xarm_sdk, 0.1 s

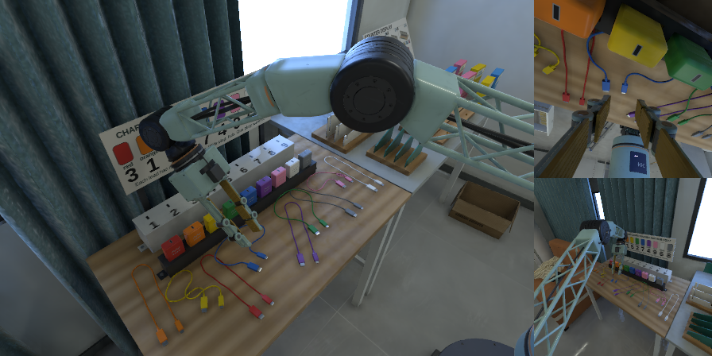R 791 400 89, -58 -19 -79, 31 -95 0, 46. Camera 370 715 744, 55 -51 -66, -69 -72 -2
arm.set_servo_cartesian([791.3, 399.9, 88.8, 180.0, 37.8, 17.9])
arm.set_gripper_position(222)

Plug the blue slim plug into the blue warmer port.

arm.set_servo_cartesian([790.6, 399.2, 85.8, 180.1, 37.8, 17.9])
